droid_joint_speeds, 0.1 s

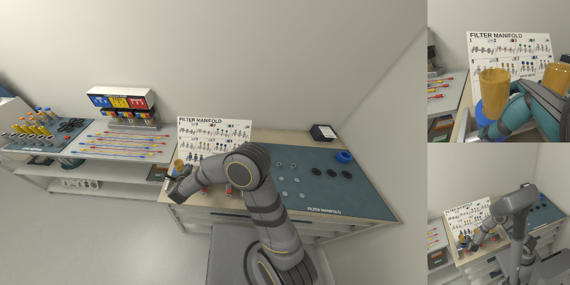R joints -32 39 34 116 69 -57 15, 391 378 922, 38 58 -72, 84 -55 0, 67, tips 13 -1 104, 18 78 105, 3 78 105. Torso joints 578. Base. Camera 19 169 1550, 68 8 -73, 11 -99 0

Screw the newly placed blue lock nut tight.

[-0.20, 0.20, 0.03, -0.33, 0.52, -0.43, -0.05, 0.37, 0.009, 0.163, -0.017, 0.001, -0.082, -0.002, 0.000, -0.043, -0.005, 0.000, 0.000, 0.000, 0.00]
